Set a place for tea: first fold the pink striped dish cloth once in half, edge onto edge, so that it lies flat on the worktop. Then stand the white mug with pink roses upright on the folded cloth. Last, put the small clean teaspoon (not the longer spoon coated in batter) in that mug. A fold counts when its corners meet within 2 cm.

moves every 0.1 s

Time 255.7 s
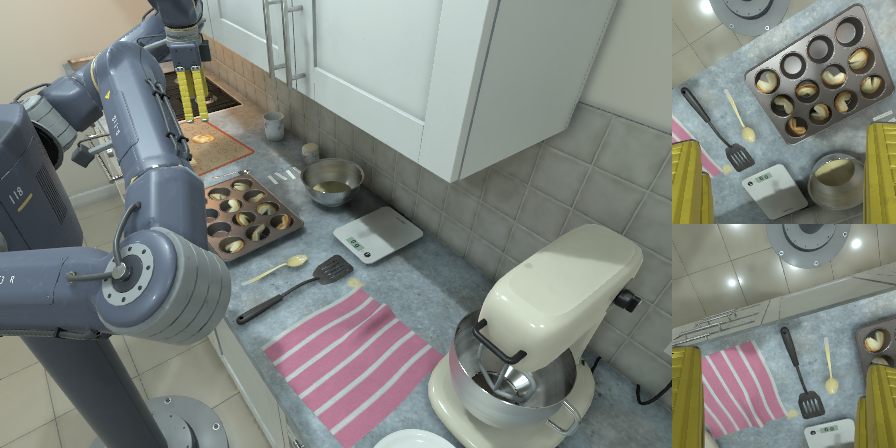C539 R425616398500600500477500597110e457580322 L423603476500600500477500597110e397575552

R500500500500500500489 L500500500500500500492
R507504498500502500500 L502511498499496500500
R517510494500505500475 L505527494499491500481
R527516491500508500500 L508543490498486501500
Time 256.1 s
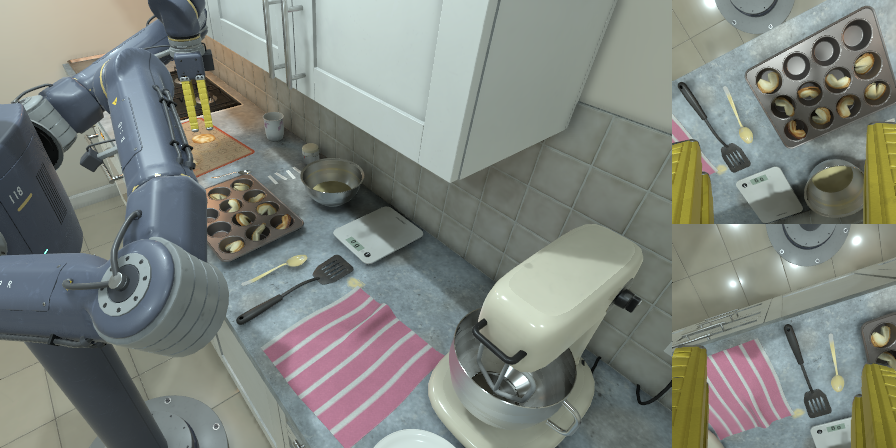C539 R430618397500600500481500598100e457581319 L424610475500600499469501595108e399579552

R532519489500510500468 L509552487497483501470
R534520489500510500500 L509556487497481501500e518550499
R535521488500510500482 L510557487497480501478
R536521488500510499500 L511556486496480501500
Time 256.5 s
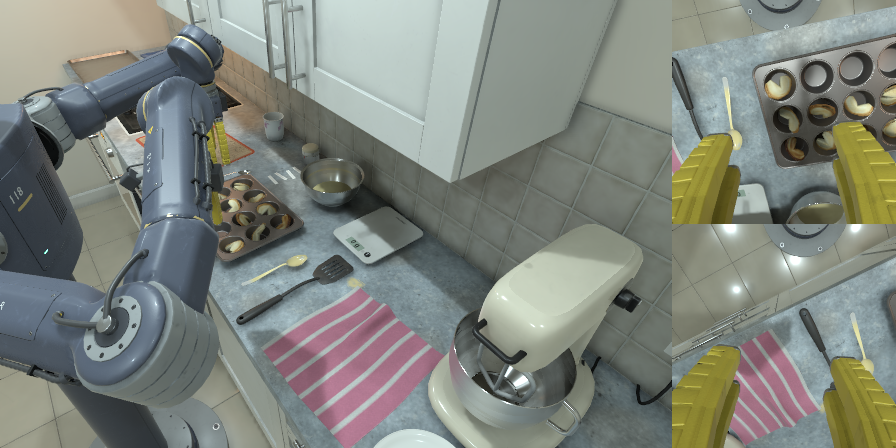C539 R444627392499600500495500600064e455587310 L428632469499600495445504583071e406598551

R536521488500511499487 L511555485496481501487
R536521489500511499500 L513551483497481501500
R536521488500511499492e497516487 L517546479497480501492e514544486
R536521488500511499500 L521539474497480500500
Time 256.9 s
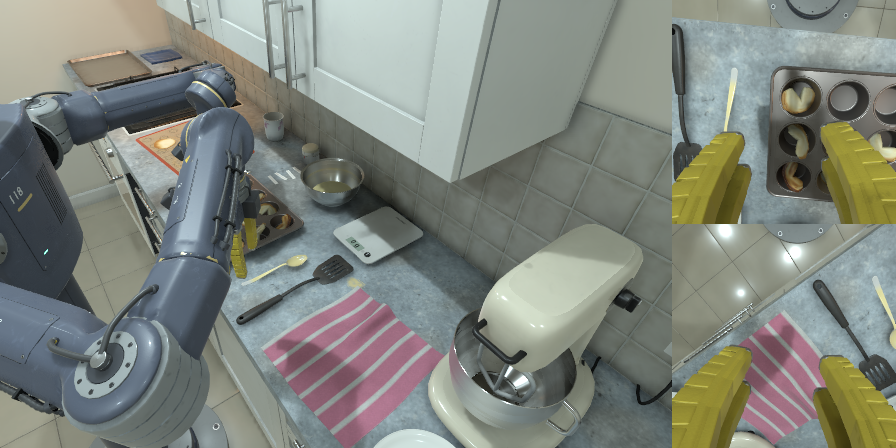C539 R458635387499600500511500599051e454593304 L434653461499599490424506564057e411616548

R536521488500510499497 L525533470497480500497
R536521488500510499500 L530525465497480500500
R535521488500511499497 L534517460496480500500
R535521488500511499500 L537511458496480500500e527520460
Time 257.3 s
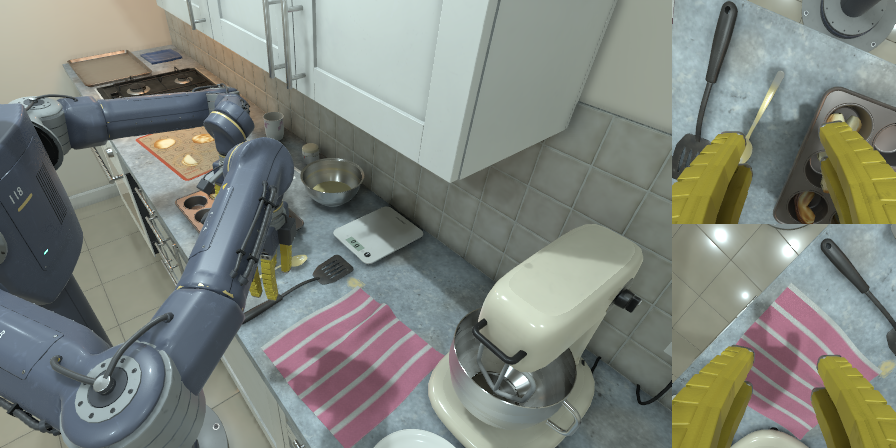C539 R473644382499600500526500597048e453598300 L446662447502599486409507540056e420628536

R536521488500510499500 L538507457497481500500e527516458
R536521488500510499500 L537505458497481500500e524513458
R536521489500511499500 L537504461497480500500e520511461
R535521489500511499500 L534505466497480500500e516512465
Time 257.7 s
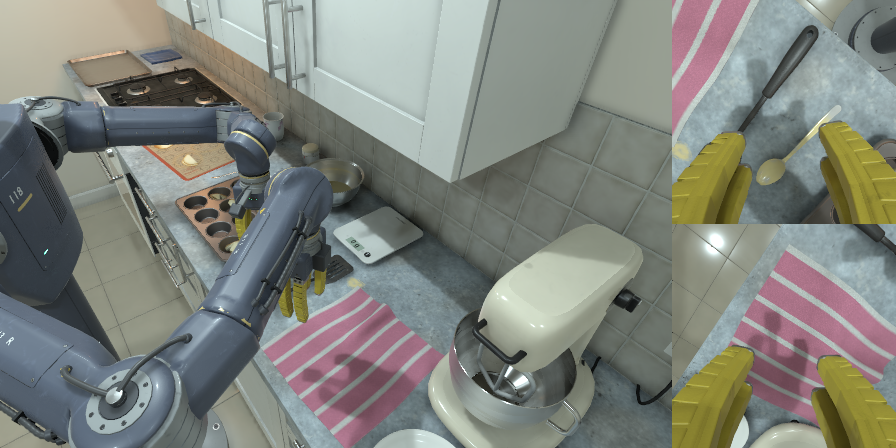C539 R488653377500600500540500592048e453604299 L461665430504598483401507513056e430634519

R536521488500511499500 L532507471497480500500
R536521488500511500500 L529508475496480500500e509509475
R536521489500511499500 L528509479496480500500e507505480
R536521490500510499500 L526509482497480500500e506505482
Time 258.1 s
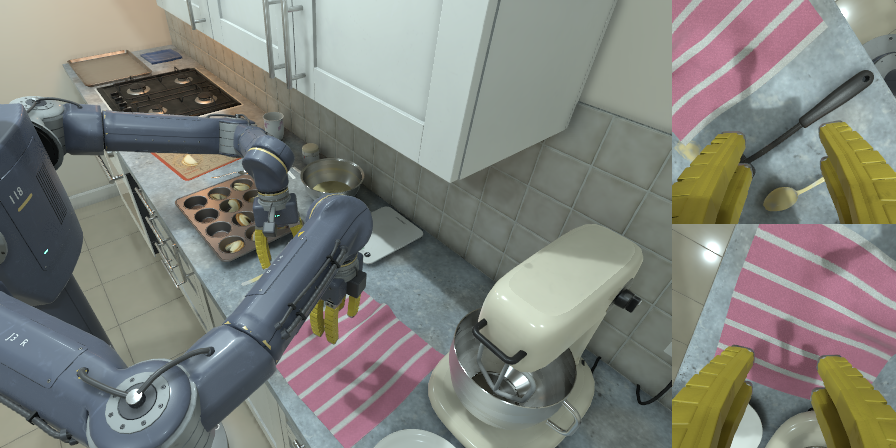C539 R503662372499600500554501584048e454608301 L473669420508598480401505485056e434637508

R535521489500510499500 L525509483497480500500e506503483
R536520488500510499500 L525509483497480500500e505502484
R536521489500511499500 L525510484497480500500e506499485
R536520490500511499500 L525510484497480500500e505499484
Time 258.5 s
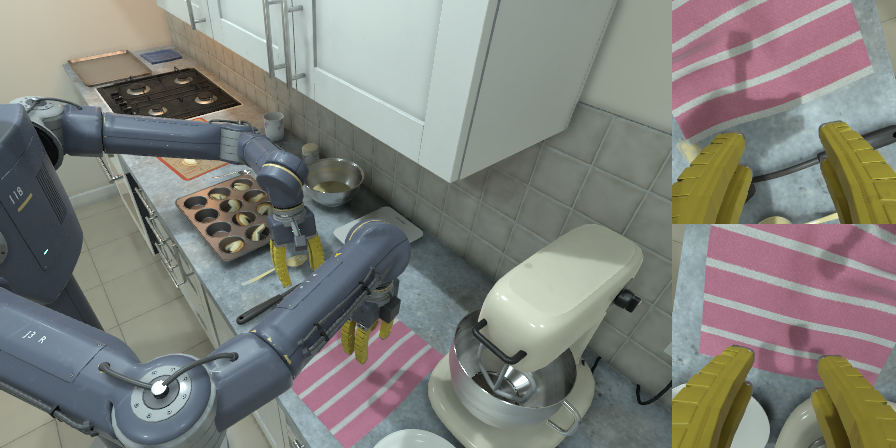C539 R517670367499600500566501575048e456613306 L483673413513597479410503457056e436638500

R534520490500510499500 L524510484497480500500e505498484
R531518490500509499500 L523509485497481500500e505499484
R528516491500508499500 L520508487497484500500e504499485
R519511495500506499500 L514505492498489500500e503499491
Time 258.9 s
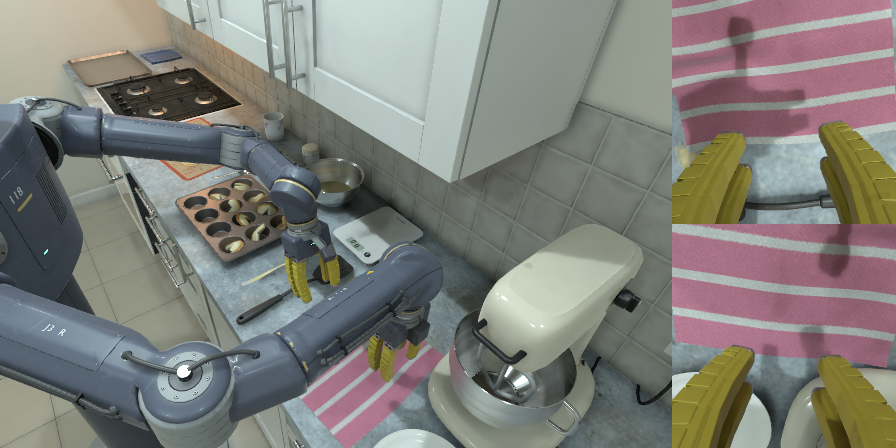C539 R529678363499600500575501566048e459617313 L491677407517596479423500436056e439637493

R509505499
R502500501
L500499500
hold
hold
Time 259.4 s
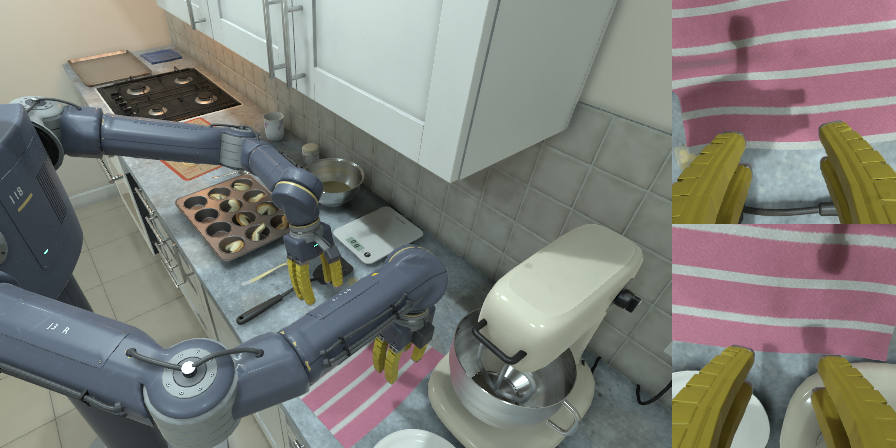C539 R531678363500600500576500565048e459618314 L492677407518596479424500435056e439637492

hold
R500499501
hold
hold
hold
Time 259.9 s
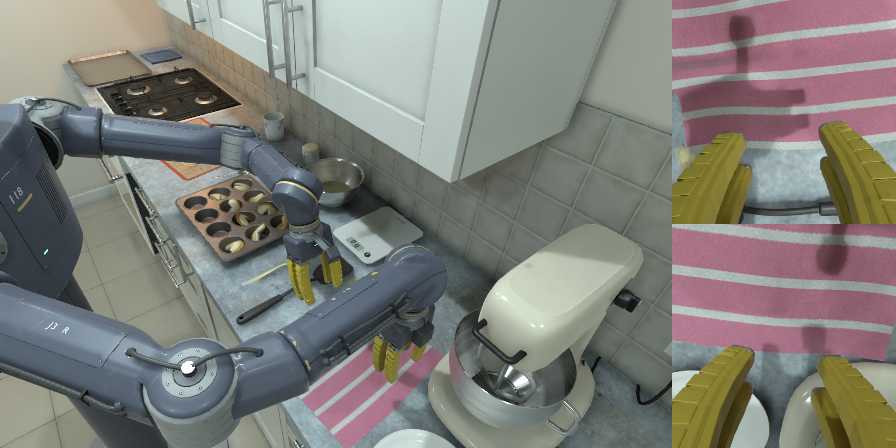C539 R531678363500600500576500566048e459618314 L492677407518596479424500435056e439637492

R499515501 L500515498
R497530501 L500530497500499500500
R496540501500499500500 L500540496e495519498
R497539501 L500539496e496516499
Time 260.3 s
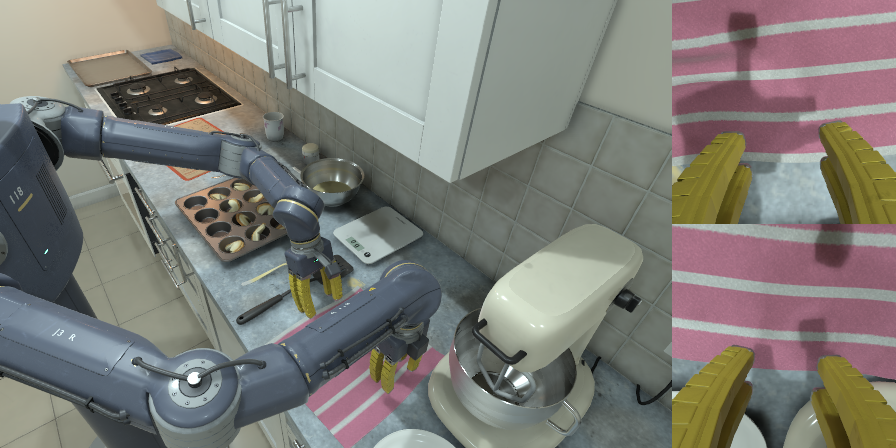C539 R529690364500600500575500566048e459623314 L492689406518596480425500434056e438642491

R497535501 L499535496
R498531501 L500530497
R499523500 L500523499
R499517500 L500517500
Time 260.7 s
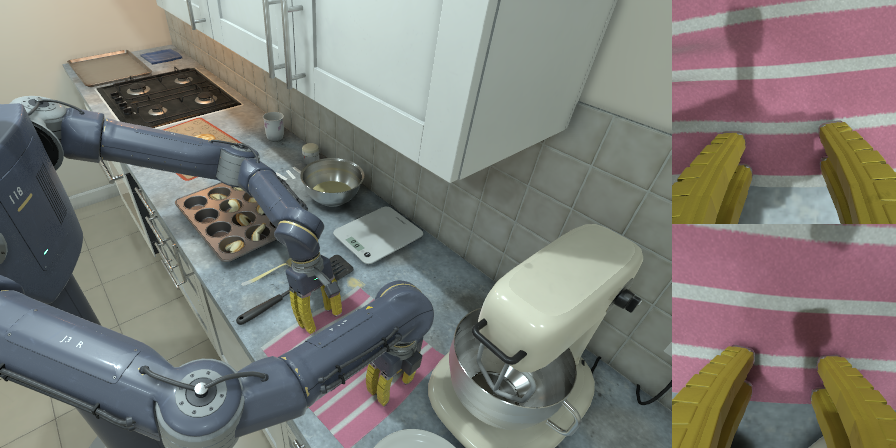C539 R529701364500600500575500566048e458631315 L492700405518596480425500434056e436648490

R500509500 L500510500
hold
R500502500
hold
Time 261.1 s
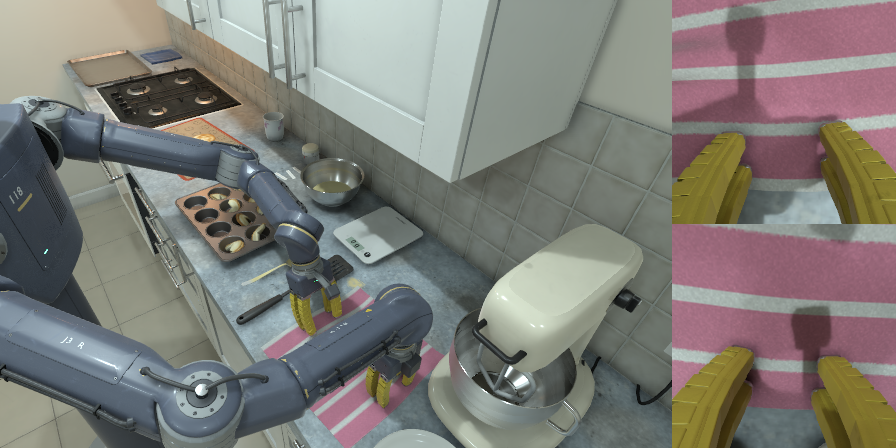C539 R529702364500600500575500566048e458632316 L492701405518596480425500434056e436649490

R500502500500500500490
R500502501
R499502501500500500490
hold
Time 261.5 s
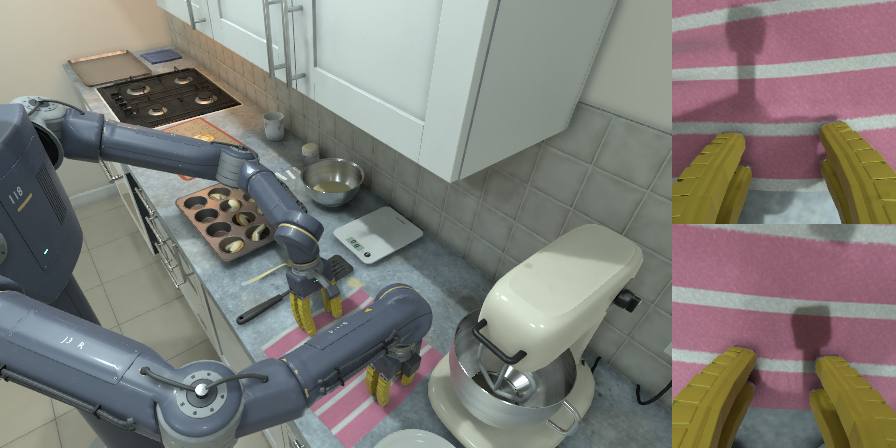C539 R529702364500600500575500566041e458632316 L492701405518596480425500434056e436649490

R500503499500500500490
R500503499500500500490e499505501
R500503500500500500490
R500503500500500500490
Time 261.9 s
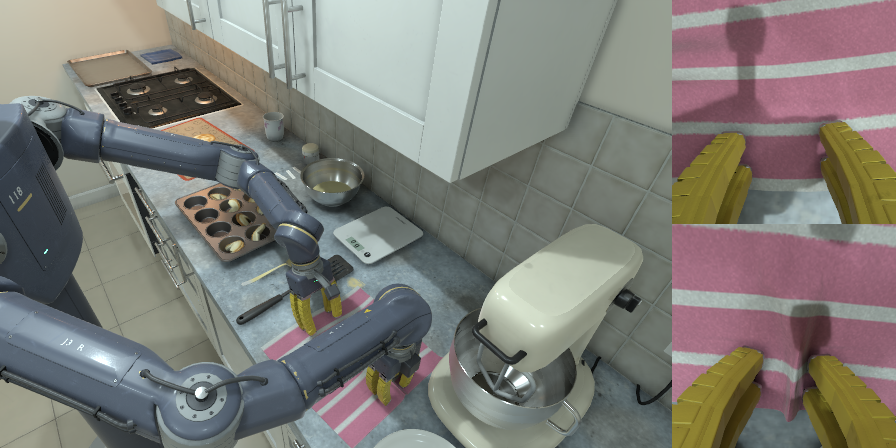C539 R529702364500600500575500566032e458633315 L492701405518596480425500434056e436649490

R501504500500500500490 L500503500499500500490
R500504500500500500490 L500503499499500500490
R499505500500499500490 L501503499500500500490
R499506500500499500490 L500503499
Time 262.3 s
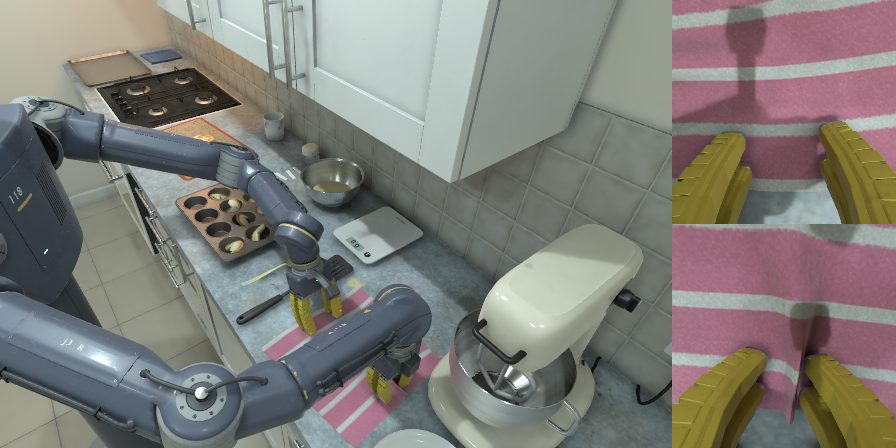C539 R529703364501600500575499567024e458633315 L492701405518596480425500434054e436649490

R500505500500500501490 L500503500
R500505500500500501490 L500504500500500500490
R500505500500500500490 L500504500500500500490
R499505499500500500490 L499504500500500500490
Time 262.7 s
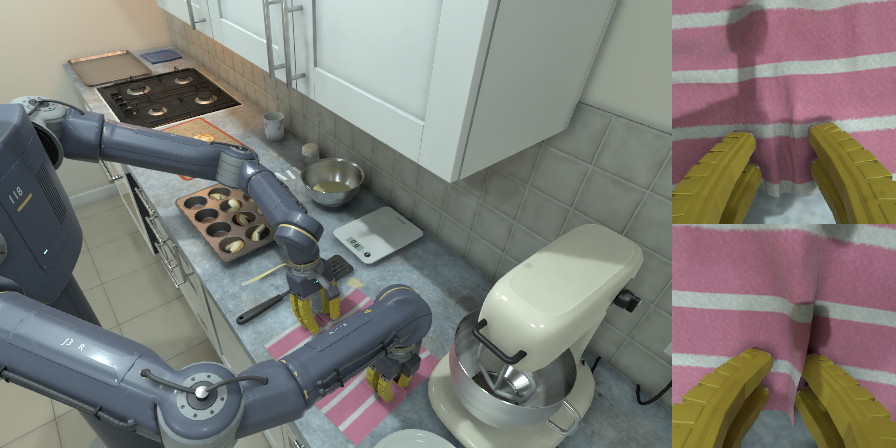C539 R529703364500600500575499567016e458633316 L492701405518596480425500434037e436649489

R499504499500500500490 L499504501500500500490
R499504499500500500492 L500505500500500500490
R500504500499500500494 L501505499500500500490
R500503500499500501495 L500505499499500501490
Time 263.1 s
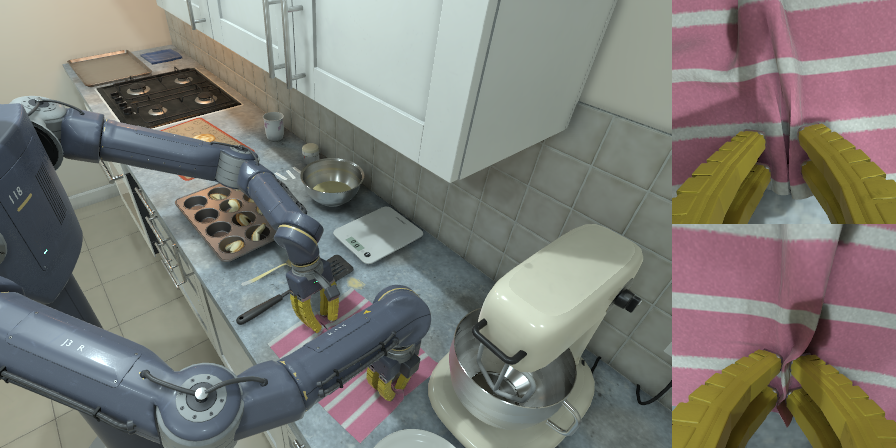C539 R528703364500600500575500567003e458633316 L493702404519596480425501434022e436649489

L500505500499499501490
L500504500500499500490
L499504500500500500492
L499504500500500500494
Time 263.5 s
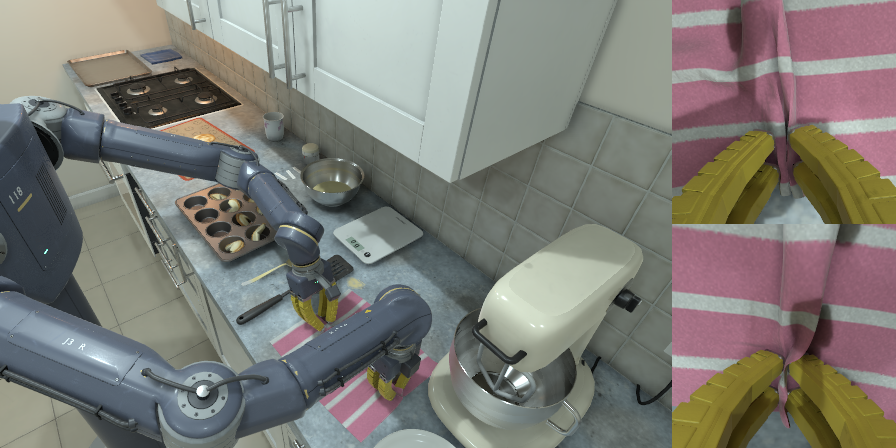C539 R528703364500600500575500567003e458633316 L493702405518596479425500434008e436650489

R500501500 L499502500500500500495
R501494500 L500496500
R501487501 L500488502
R501480501 L500481502
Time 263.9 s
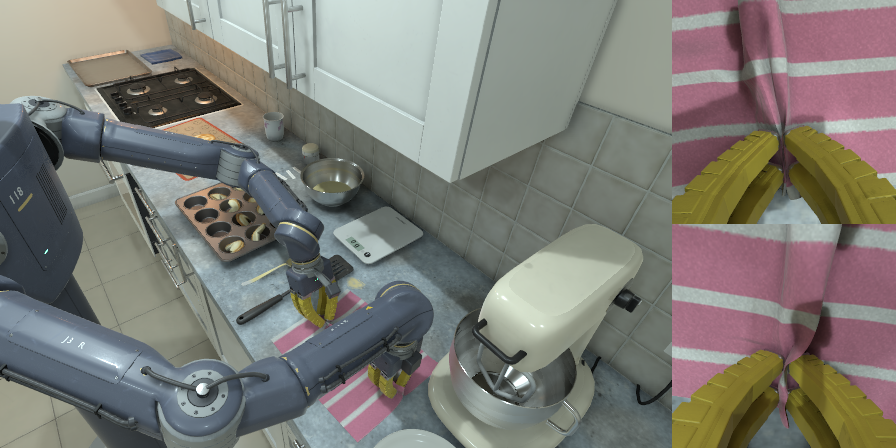C539 R529700364500600500575500567003e458632316 L492699405518596480425500434003e436648490

R501479501 L501479502
R502480501 L501479502
R502481502 L500481503
R501488501 L500487502
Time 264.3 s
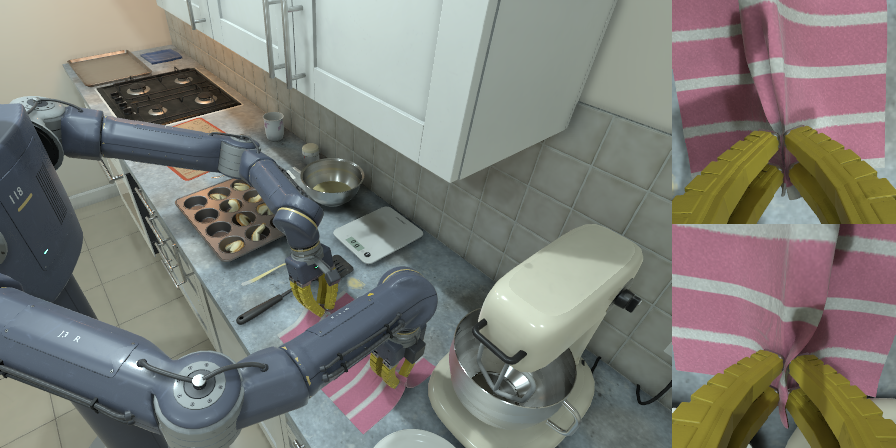C539 R529692365500600500575500567003e459627316 L493691406519596479425500434003e437643491

R500495500
hold
hold
hold
R502485504500502500500 L505486506500502500500
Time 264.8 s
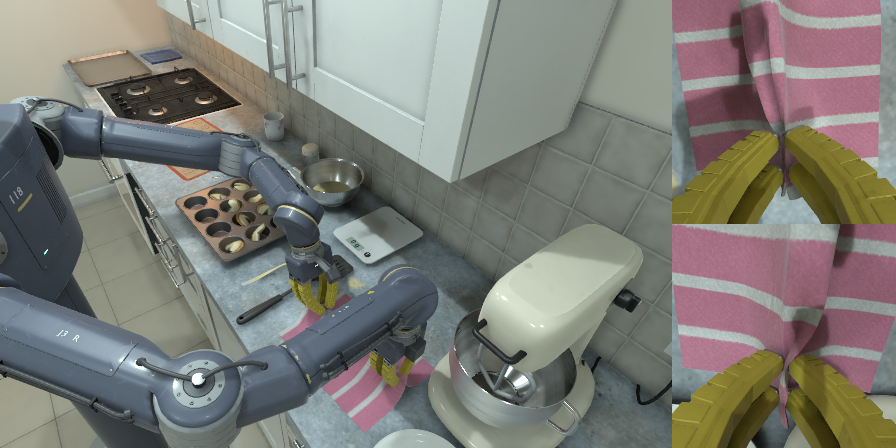C539 R529692365500600500575501567003e459626316 L493690406518596480425500434003e438642492

R504469509500504500500 L509471513500504500500
R505457513500505500500 L512460518500505500500e504474511
R504458513501506500500 L511460518500505500500e503475510
R499463507502506498500 L508461515501505499500
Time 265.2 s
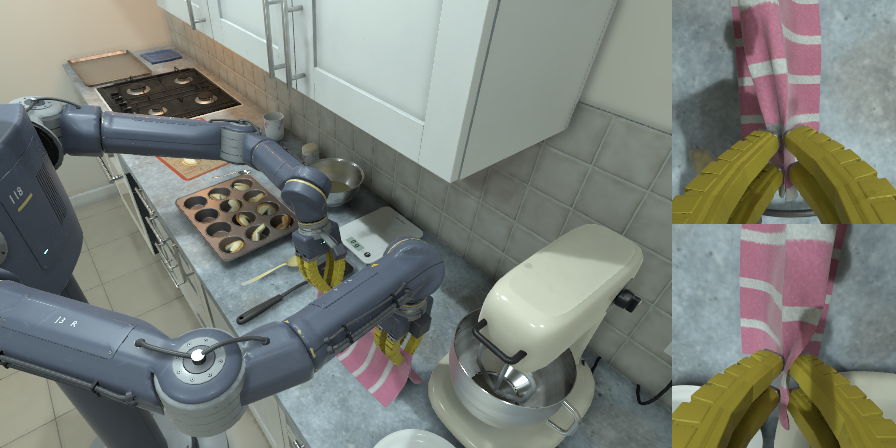C539 R531677369500600500579500562003e461617319 L497677412517596478421500438003e439633495

R491473501503505496500 L501467511502505497500
R481494490504503495500e487509463 L488489497504504495500
R475513483505501494500e480523453 L477512486505502494500
R472526479506500492500 L471525479506500492500
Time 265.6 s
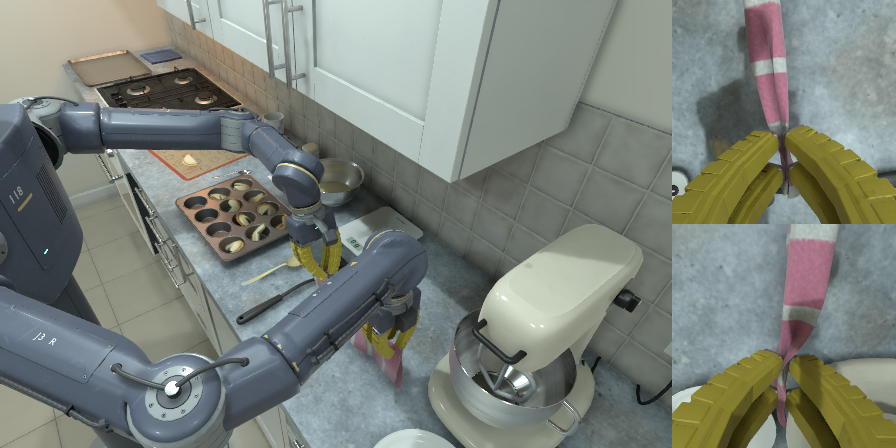C539 R525673367507600505581491557003e456619306 L493671412522596482418508443003e439628498

R472528480506500492500 L471528479506500491500e501507491
R473530481506500492500 L472529480506500491500e503498489
R475531482507500491500 L474531481507500492500e506490485
R476531483507500491500 L476531483507500492500e507485480
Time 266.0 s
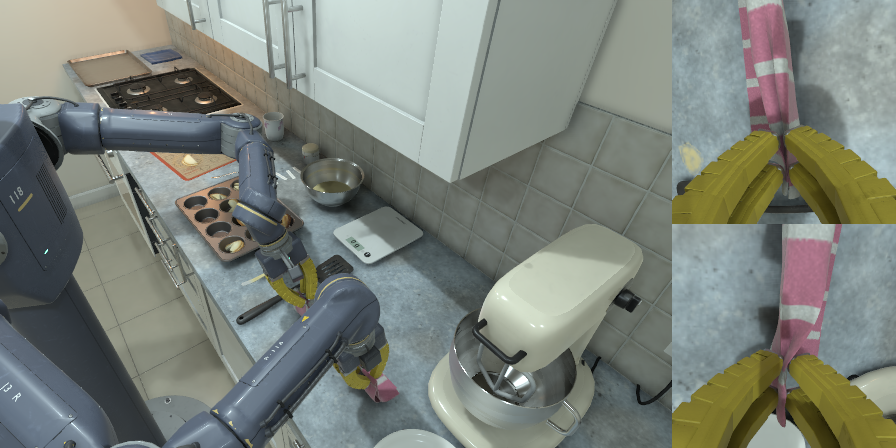C539 R514685359520597513579476556003e444631287 L482683404534593490421523444003e440629493

R478530484507500491500 L477531483507500491500e508483476
R480528486506500492500 L480529486506500492500e507483473
R482525487505499493500 L481525487505500493500e506483471
R484521489504499495500 L484521489504500495500e505484472
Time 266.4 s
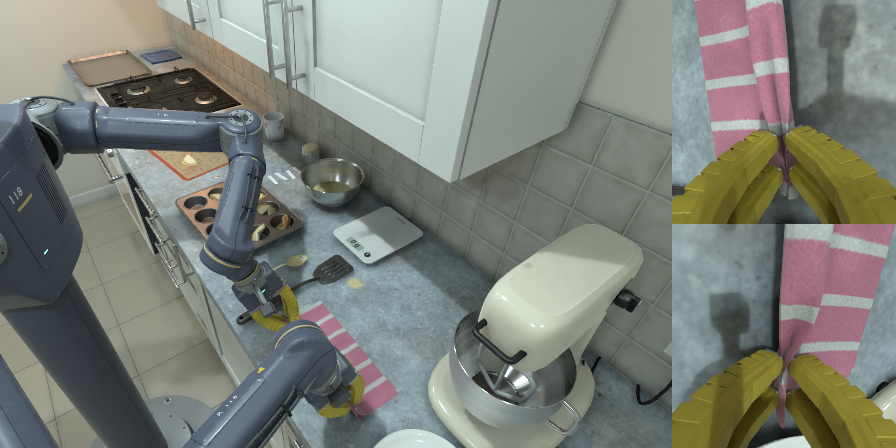C539 R505696353531593521576463554003e431640275 L473695398545589498424538446003e443622483

R487518491504500496500 L487518491503500496500e504487475
R492511494 L492511495e502493484
R497504498501500499500
L500500500500500500500
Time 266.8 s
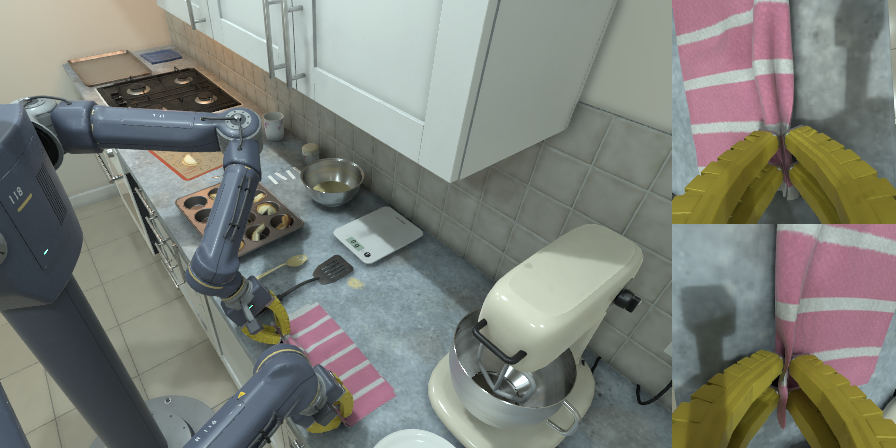C539 R502701350534591524574458552003e425642271 L469700395549587501426542448003e444618476

hold
hold
hold
hold
R501501499
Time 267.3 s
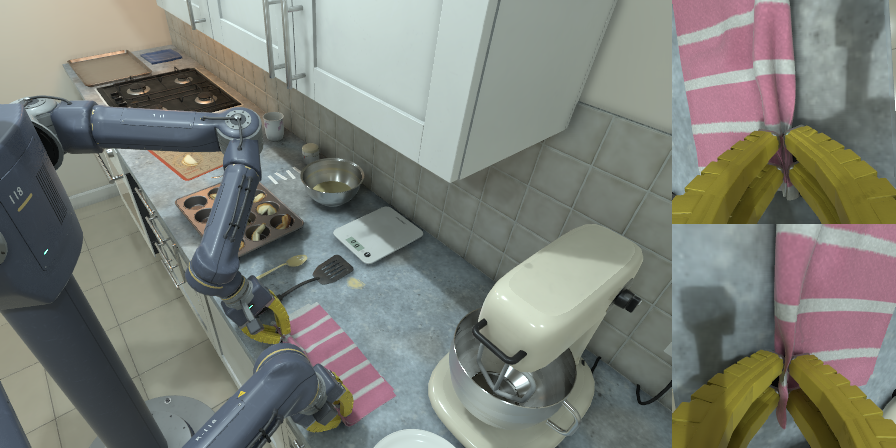C539 R501701351534591524574458552003e425642271 L470700395549587501426542448003e444618476

hold
hold
hold
L497502498
L494503496e501495493
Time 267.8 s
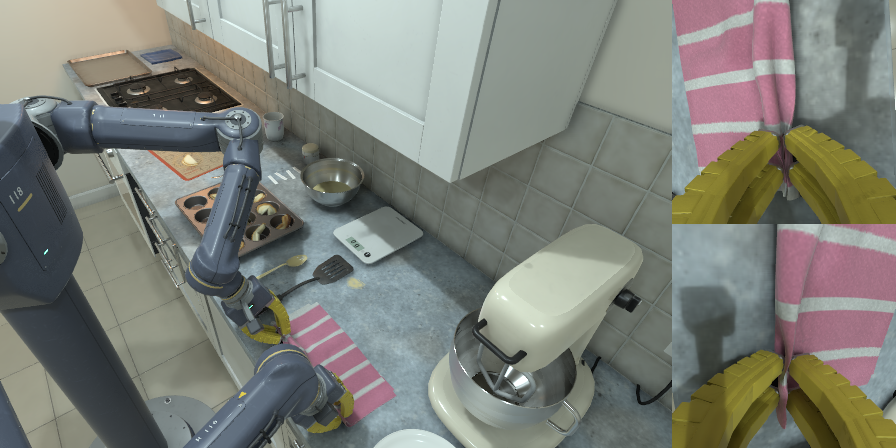C539 R502701350534591524574458552003e425642271 L469700395549587501426542448003e444618475

L492503495e501492489
L491503495e501491489
L491503495
L491503495
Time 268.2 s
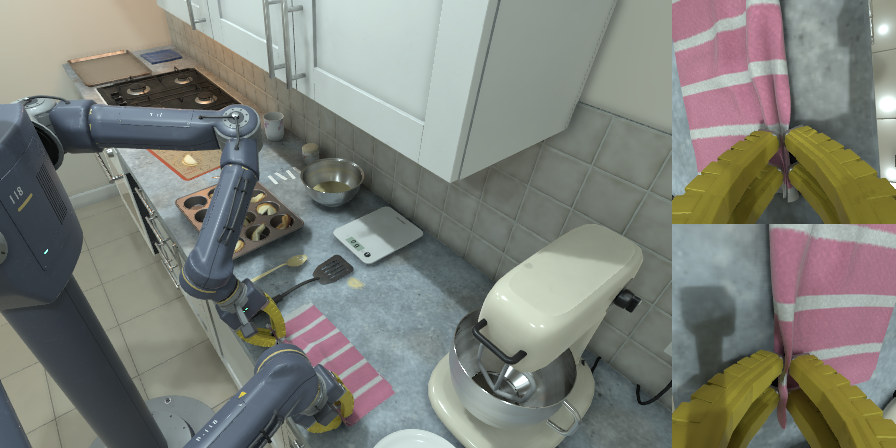C539 R502701350534591524574458552003e425642271 L467700394549587501426543448003e445615472

L494503496500500500490
hold
L498502499
hold
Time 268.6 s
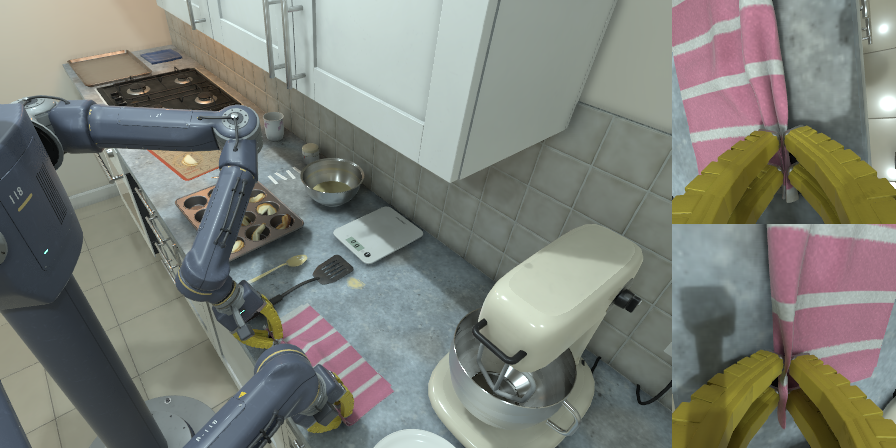C539 R502701350534591524574458552003e425642271 L466700393550587501426543448002e445615471

hold
hold
hold
hold
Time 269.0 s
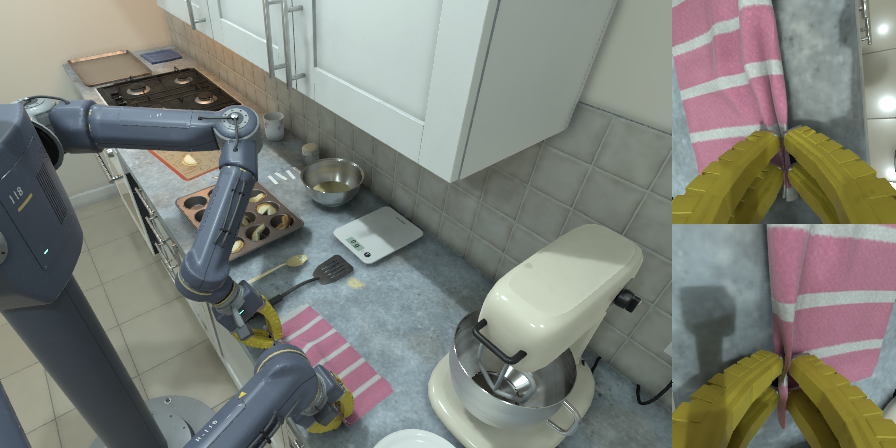C539 R502701350534591524574458552003e425642271 L465700393550587501426543448001e445615471

hold
hold
hold
hold
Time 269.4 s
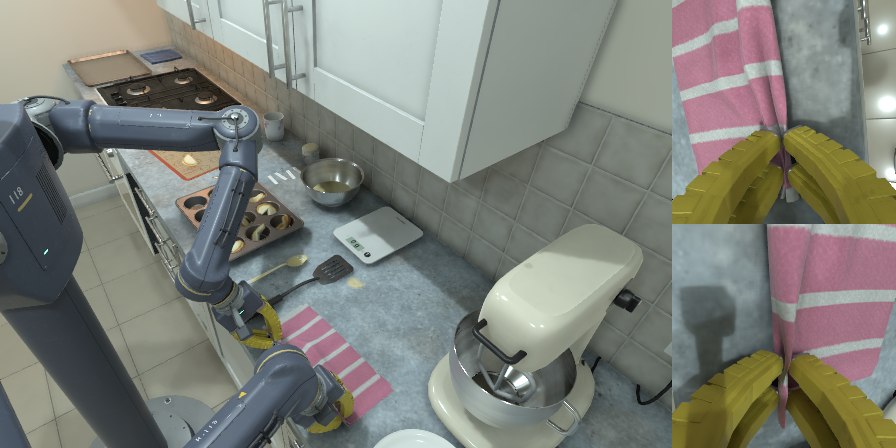C539 R502701350534591524574458552003e425642271 L465701393549587501426543448001e445615471

hold
hold
hold
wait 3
R500499500500500500517 L499499500500500501514
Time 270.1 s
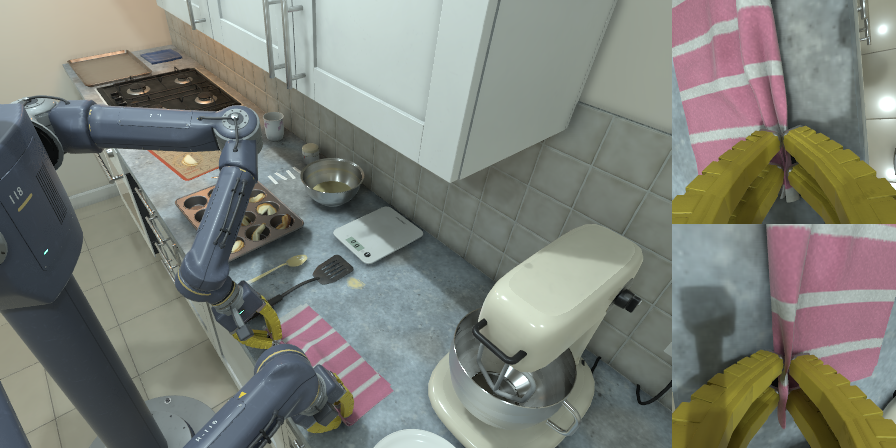C539 R502701350534591524574458552003e425642271 L465701393549587501426543448001e445615471

R500497500 L498497500
R500496500 L499496499
R499497500 L498496498
R498499498498500503500 L496497497
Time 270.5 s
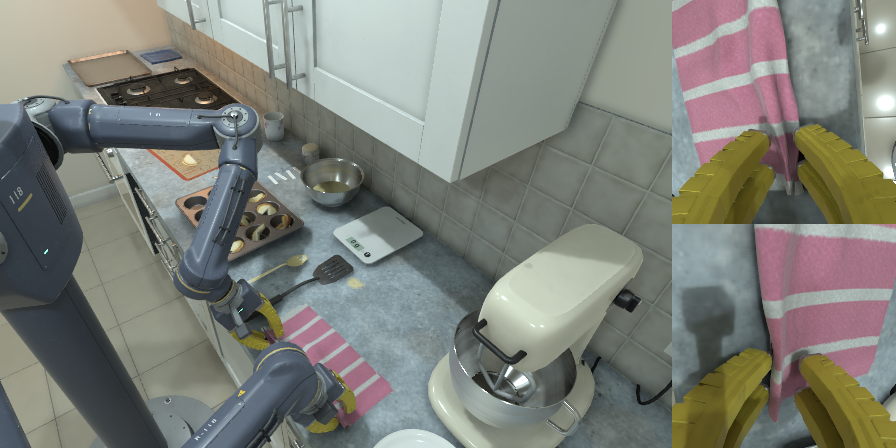C539 R501700350534591524574458552022e425642271 L465699392549587501426542448018e445614471

R495500496496500506500 L495496497
R491500494493500509500 L494491496
R487501491492500511500 L495485497500500500505
R485500489493500510500 L504479505498500500500
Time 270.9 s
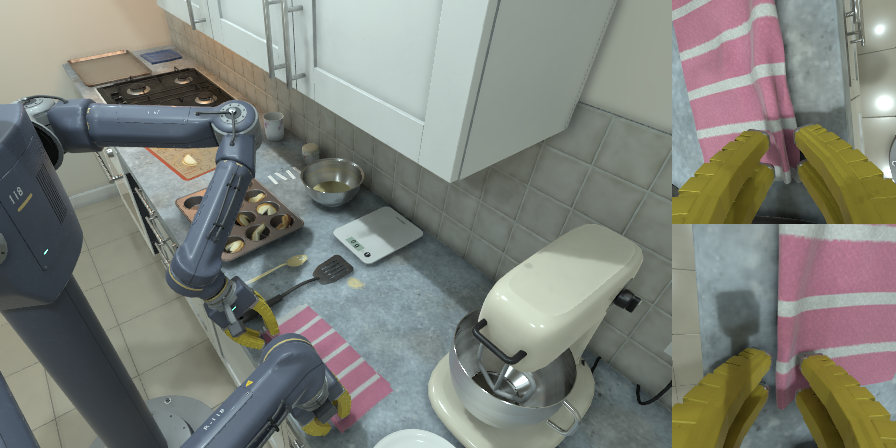C539 R497700347522596516579473556022e428639272 L462695391549587501426542448018e445611469

R484496488495500507503 L517477515496499501511
R487483491 L532481520491498502500
R491469492499500501509 L544488519486497504514
R493460491501500499500 L550495519483497505500
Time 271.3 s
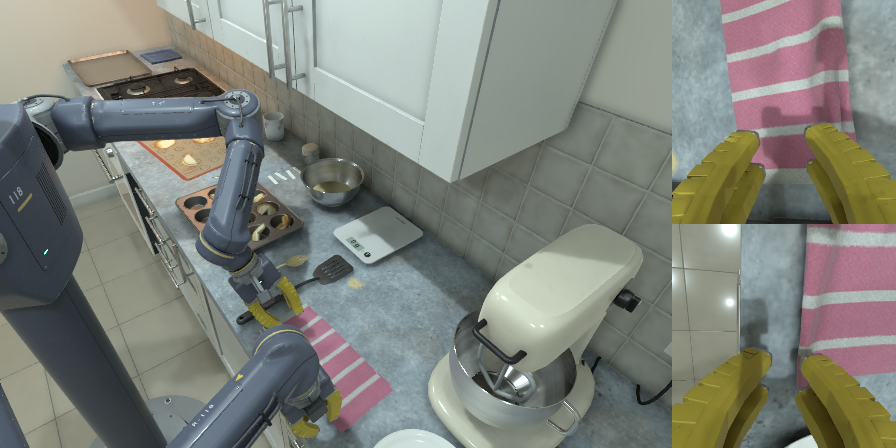C539 R493691344519597513579477556024e427634270 L476688398545589490426531440035e444611485

R494458486502500498514 L551497519482497504504
R495461477505500494500 L548497521481497503500
R497464470507500491503 L545496526481496503508
R498471466508500490500 L536493537482494501500
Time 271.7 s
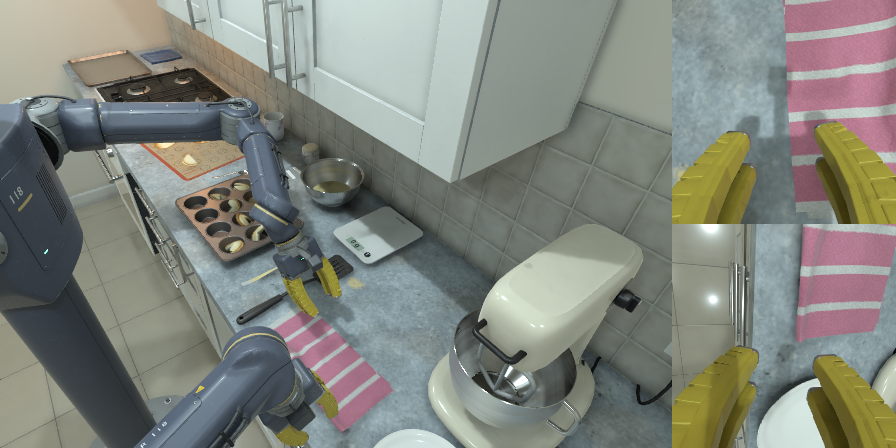C539 R491676334528594519577466554042e418626260 L495686408541586470428510431049e439623502

R499476469507500491500 L525489547483493499508
R500486482504500494500 L509486555487493497500
R500495493 L495484556491493495508
L486484555495493494500
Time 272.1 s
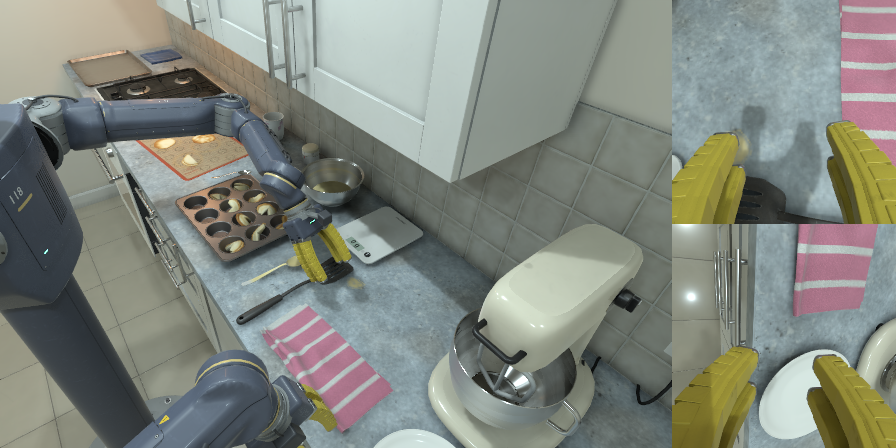C539 R491671327534591524574458552042e408623254 L498680430549578461436501423067e427629525

R500501500500500500500 L483484556496492495508
R500500500 L482483555496492495500e461497549
L482484555496493495509e459496546
L482484555497493495500e456496544
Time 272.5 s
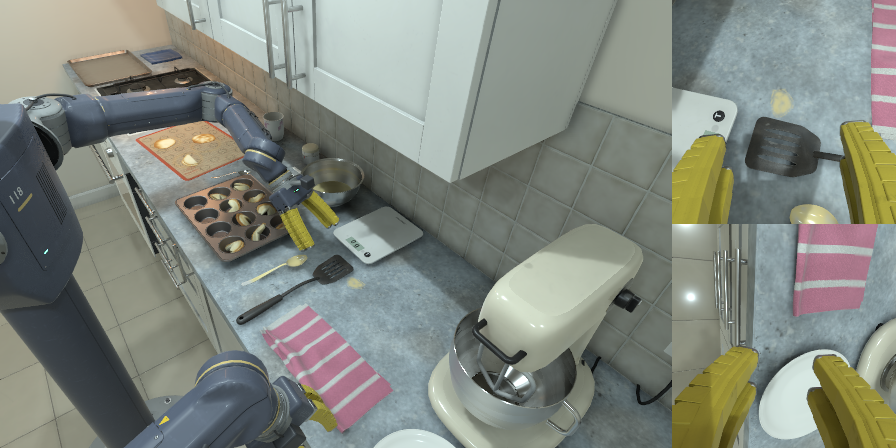C539 R491671327535591524574458552042e407623254 L490673452559572462444502417085e412628545

L482484556497493495508e453497541
L482484556497492495500e451497538
L481486556497492496506e450496535
L481487556497491497500e450495531
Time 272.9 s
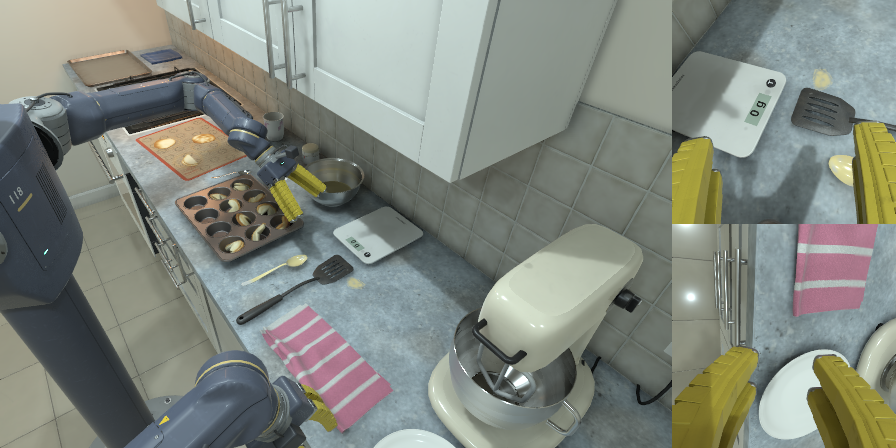C539 R491671327535591524574458552042e407623254 L483667475567566466454501411098e392627561

L481489556497491497506e450493528
L481491557498490499500
L481494557498489500503
L481497557499487502500
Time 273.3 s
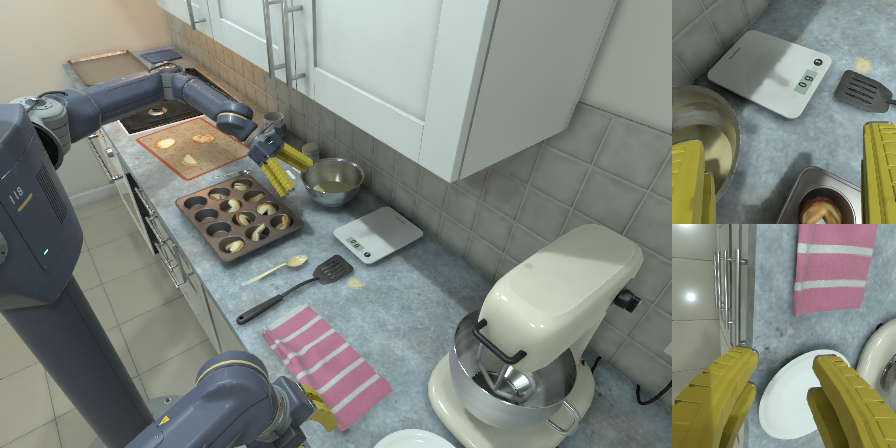C539 R491671327535591524574458552042e407623254 L475664499573564475468499405107e371624571

L480499558499486503500
L480501558499485504500
L480503558500485505503e463487509
L480505558500484507500
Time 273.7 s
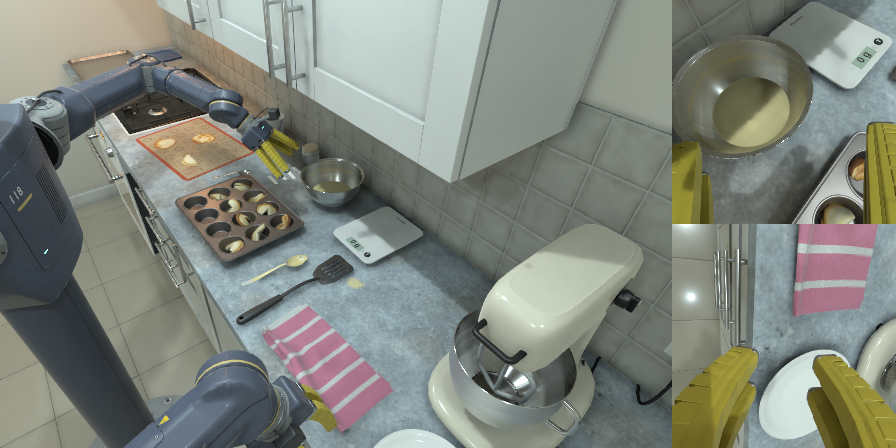C539 R491671327535591524574458552042e407623254 L467664522572568489488497401110e354620577

L480506558500484508500
L480509558500483509500
L480510557500483508500
L480509556501482508500
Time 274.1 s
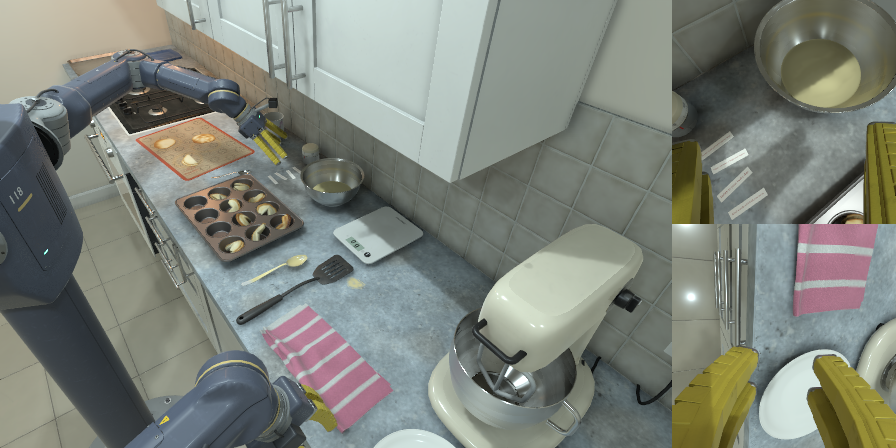C539 R491671327535591524574458552042e407623254 L459668546565576505512496401110e343617578

L479508556501482507500
L480507556501483506500
L480506556501483504500
L480505555501483503500
